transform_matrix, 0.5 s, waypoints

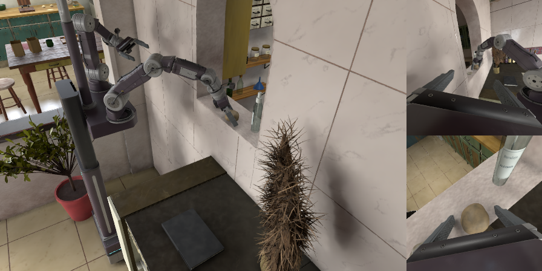R 540 -542 340, 44 -23 -87, -45 -89 0, 110. L 297 64 532, 37 -92 -11, -88 -31 -35, 110. Camera -248 -1539 1151, 42 69 -59, 86 -52 1
right matrix: 0.773 -0.453 0.445 0.540 -0.392 -0.892 -0.227 -0.542 0.499 0.001 -0.866 0.340; gripper: 0.110
left matrix: -0.293 -0.881 0.371 0.297 -0.224 -0.314 -0.923 0.064 0.930 -0.353 -0.105 0.532; gripper: 0.110

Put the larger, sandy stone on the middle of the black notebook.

right matrix: 0.768 -0.451 0.454 0.540 -0.391 -0.892 -0.226 -0.543 0.507 -0.004 -0.862 0.340; gripper: 0.027
left matrix: -0.293 -0.881 0.371 0.297 -0.223 -0.314 -0.923 0.063 0.930 -0.353 -0.104 0.533
